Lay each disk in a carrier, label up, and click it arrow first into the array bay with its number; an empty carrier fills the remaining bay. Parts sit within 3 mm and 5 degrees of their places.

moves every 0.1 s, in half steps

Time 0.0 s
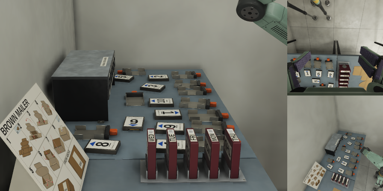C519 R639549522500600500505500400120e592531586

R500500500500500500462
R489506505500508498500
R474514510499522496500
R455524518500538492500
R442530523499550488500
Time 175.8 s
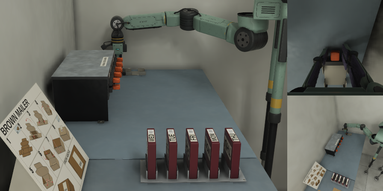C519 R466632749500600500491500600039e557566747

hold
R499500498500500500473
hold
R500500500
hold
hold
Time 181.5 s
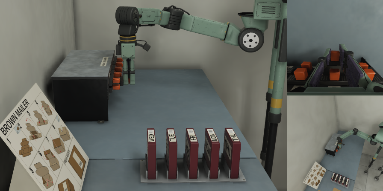C519 R486607621502600500504500400023e532559698

hold
hold
hold
R489502504500502504510
hold
hold
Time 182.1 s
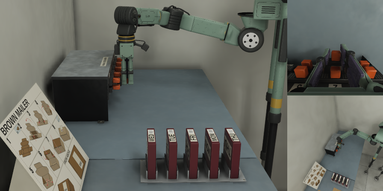C519 R485607622501600500504500400031e532559697

hold
R506502499
R531502499
R545502503500502504500
R532496512500502512500
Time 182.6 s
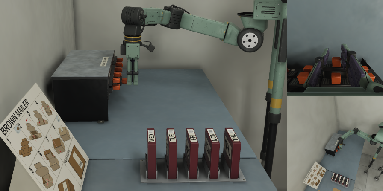C519 R491608622497600500503500400033e533558701

R522496520500500516500
R519496526499500519500
R512494525499500519500
R496496514500500512500
R478500505
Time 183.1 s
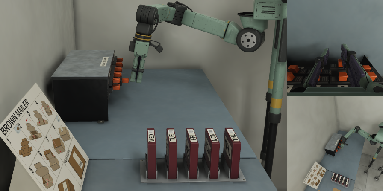C519 R492607627483599499503500400033e536555711

R459502500
R449500499501502502500
R438500500
R448500501
R470500503
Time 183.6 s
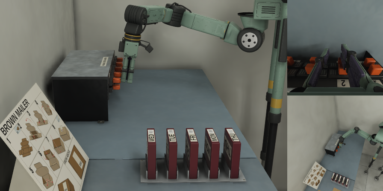C519 R484607626485599500504500400033e534556706

R484500504
R493500504
R499500503498504505500
hold
hold
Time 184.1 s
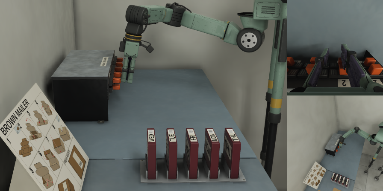C519 R484607627483599499503500400033e535556708

R515500503501502502540
R534498504501502502540
R553494500500500500540
R566486500500500500540
R579474502500500500540
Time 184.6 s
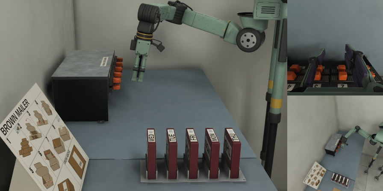C519 R499604627482598500502500400064e538552713

R586466503500500500540
R579464502499500498540
R564470501501500497540
R553474500501500497539
R539480501
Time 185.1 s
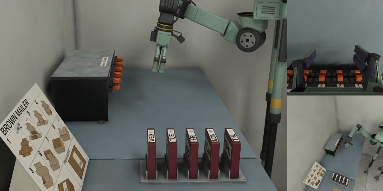C519 R515596628482598499502500400103e541547716

R519488501
hold
hold
hold
hold
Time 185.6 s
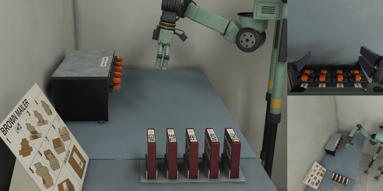C519 R516595628483598500502500400120e541547717

hold
hold
hold
hold
hold
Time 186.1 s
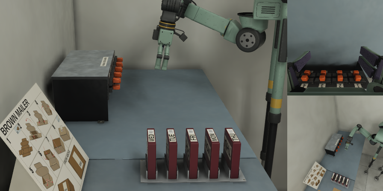C519 R516595628483599500502500400120e541547717

done
